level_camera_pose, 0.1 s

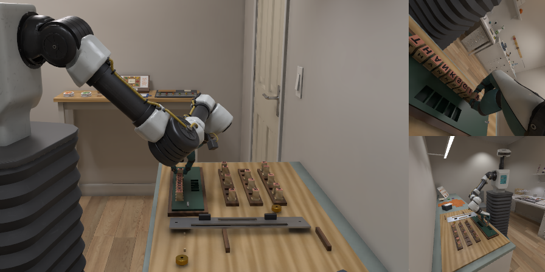R -74 485 1374, -8 94 32, -100 -7 -5, 5, tips 16 32 124, 16 60 126, 7 45 63, -10 43 56, -22 41 51. Base. Camera 546, 0 26 97, 100 -1 0
R481621594492594532400493495005t500500500i500500500m500500500r500500500l500500500 B500500500

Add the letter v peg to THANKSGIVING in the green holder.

R481623593496592539400497495000t501514496i502486495
